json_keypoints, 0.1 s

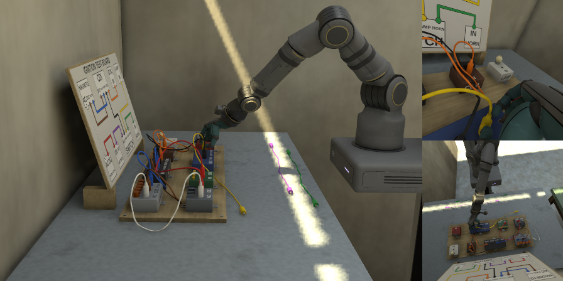R 568 -79 69, 37 18 -91, 48 -88 2, 10, tips 15 24 91, 14 55 92, 6 38 59. Base. Camera 536 1353 470, 1 -97 -26, -100 -1 1
{"arm": {"points": [523.2, -100.9, 178.3, 560.6, -66.2, 68.7, 574.8, -92.6, 69.3], "thumb": [14.8, 23.6, 90.5], "index": [14.4, 54.8, 92.2], "middle": [5.6, 37.7, 58.6]}, "base": [0.0, 0.0, 0.000]}

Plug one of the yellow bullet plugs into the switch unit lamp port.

{"arm": {"points": [543.2, -96.1, 194.5, 558.0, -67.4, 77.9, 575.1, -92.2, 77.9], "thumb": [14.7, 23.8, 90.5], "index": [14.3, 55.0, 92.1], "middle": [5.5, 36.7, 62.6]}}
